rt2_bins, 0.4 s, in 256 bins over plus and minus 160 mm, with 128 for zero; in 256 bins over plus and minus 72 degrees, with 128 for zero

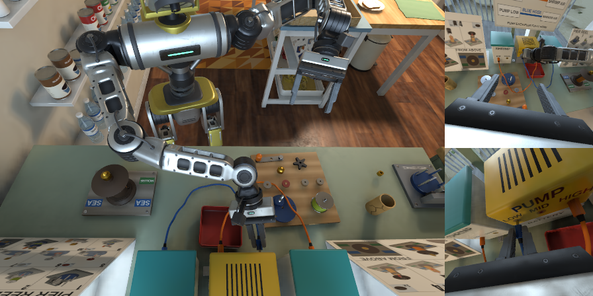R 623 77 109, 69 4 -73, -28 -91 -31, 15. L 376 283 330, 67 -47 -57, -57 -82 0, 80. Base. Camera 692 -63 742, -51 18 -84, 29 96 3

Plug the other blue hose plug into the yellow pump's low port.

0 135 126 128 128 128 128 254 128 128 128 128 128 128 69 128 128 128
